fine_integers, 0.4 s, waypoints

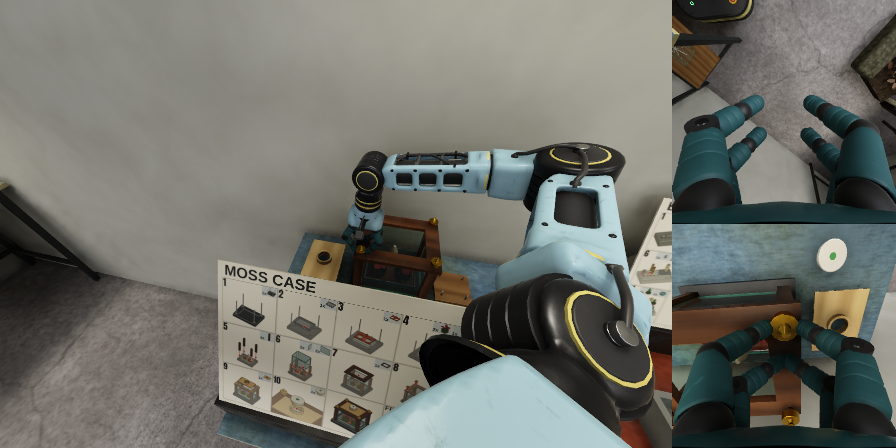R 415 -382 200, 1 0 -100, 82 58 1, 18, tips 19 -17 130, 19 18 130, -19 6 128, -19 -4 128. L 444 393 297, 1 0 -100, 10 100 0, 36, tips 19 26 131, 19 -26 131, -19 -26 131, -19 26 131. Base. Head -39 44. Camera 117 -51 699, 56 -45 -70, -62 -78 0
41508,-38201,20020,14414,27845,63,1818,1877,-1667,12977,1857,1771,13043,-1857,552,12752,-1857,-420,12775,44388,39278,29709,1528,31325,-15,3561,1876,2563,13118,1857,-2619,13099,-1857,-2610,13133,-1857,2567,13095,0,0,0,-6746,7691

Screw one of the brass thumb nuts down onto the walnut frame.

39598,-38313,20059,26842,16220,125,335,1875,603,11850,1857,-1898,10850,-1857,-2137,10861,-1857,2345,10786,44381,39273,29710,1529,31332,-31,3555,1878,2560,13106,1857,-2576,13092,-1857,-2589,13115,-1857,2527,13092,-8,-6,2,-6740,7691
